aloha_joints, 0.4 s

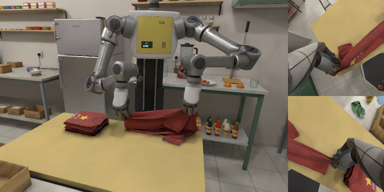R joints 11 22 -34 126 18 -115 66, 428 -167 99, -44 16 -88, 83 -30 -47, 0, tips 16 39 135, 25 53 135, 6 55 135, -11 51 132. L joints 50 46 -69 122 58 -87 63, 483 129 144, -50 18 -85, -80 28 53, 0, tips 17 -41 135, 26 -54 136, 5 -54 135, -11 -51 132. Torso joints 850. Base. Camera 1266 -140 472, -95 7 -31, 7 100 2
[0.881, 0.805, -1.206, 2.126, 1.006, -1.525, 1.098, 0.00, 0.017, -0.041, 0.135, 0.026, -0.054, 0.136, 0.005, -0.054, 0.135, -0.011, -0.051, 0.132, 0.184, 0.383, -0.600, 2.199, 0.316, -2.015, 1.148, 0.00, 0.016, 0.039, 0.135, 0.025, 0.053, 0.135, 0.006, 0.055, 0.135, -0.011, 0.051, 0.132, 0.850, 0.000, 0.000, 0.000]

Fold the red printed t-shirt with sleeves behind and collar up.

[0.894, 0.788, -1.206, 2.090, 1.052, -1.538, 1.081, 0.00, 0.022, -0.077, 0.118, 0.020, -0.035, 0.127, 0.005, -0.044, 0.130, -0.011, -0.051, 0.132, 0.186, 0.387, -0.593, 2.187, 0.342, -2.007, 1.150, 0.00, 0.021, 0.074, 0.118, 0.020, 0.034, 0.127, 0.006, 0.047, 0.130, -0.011, 0.051, 0.132, 0.850, 0.000, 0.000, 0.000]
